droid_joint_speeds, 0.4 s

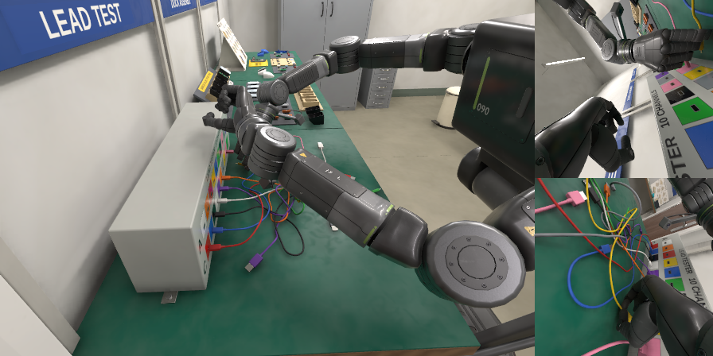R joints 86 44 -94 82 103 -36 -67, 615 -170 5, 45 -4 -89, 8 100 0, 0, tips 17 38 107, 19 51 109, 6 45 62, -10 43 56, -22 42 51. L joints 66 15 -54 73 -48 20 25, 677 -81 214, 89 -45 2, 45 87 -22, 10, tips 17 -29 106, 17 -65 108, 6 -43 75, -10 -40 66, -21 -39 60. Torso joints 222. Base. Camera 569 512 431, -2 -83 -56, -100 4 -2

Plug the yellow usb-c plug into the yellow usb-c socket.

[-0.07, -0.04, 0.09, -0.11, 0.15, -0.12, -0.25, 1.00, 0.000, -0.003, 0.003, 0.000, 0.004, 0.002, 0.000, -0.003, 0.007, 0.000, -0.002, 0.005, 0.002, -0.003, 0.006, 0.00, 0.00, 0.00, 0.00, 0.00, 0.00, 0.00, 0.90, 0.000, 0.000, 0.000, 0.000, 0.000, 0.000, 0.000, 0.000, 0.000, 0.000, 0.000, 0.000, 0.000, 0.000, 0.000, 0.000, 0.000, 0.000, 0.000]
